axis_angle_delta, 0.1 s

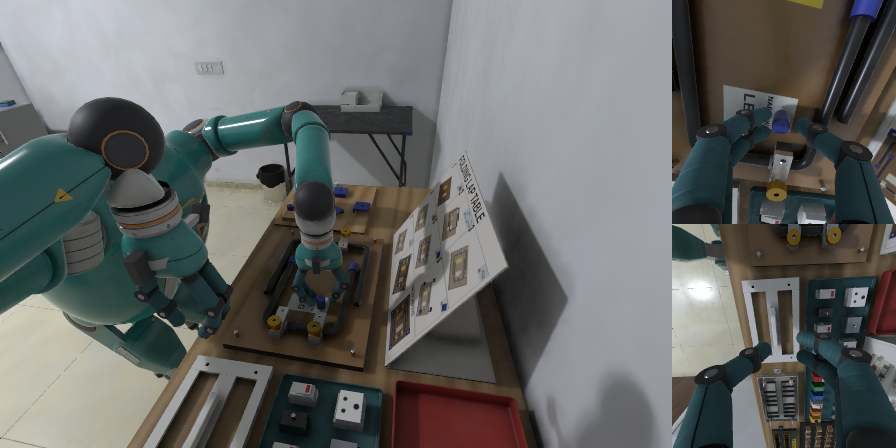R 400 -345 235, 0 0 -100, 100 0 0, 27, tips 0 -23 145, 12 22 147, -12 22 146. L 502 -102 44, 0 0 -100, 99 12 0, 27, tips 0 22 146, 12 -21 147, -12 -23 146. Base. Camera 647 -591 563, -18 82 -55, 98 19 -4

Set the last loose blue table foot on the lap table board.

right gripper: 2.7; thumb: 0.0 -0.1 0.0; index: 0.0 0.0 0.0; middle: 0.0 0.0 0.0
left position: 0.0 0.0 1.6; gripper: 2.8; thumb: 0.0 0.0 0.0; index: 0.0 -0.1 0.0; middle: 0.0 0.1 0.0
base: 0.0 0.0 0.0
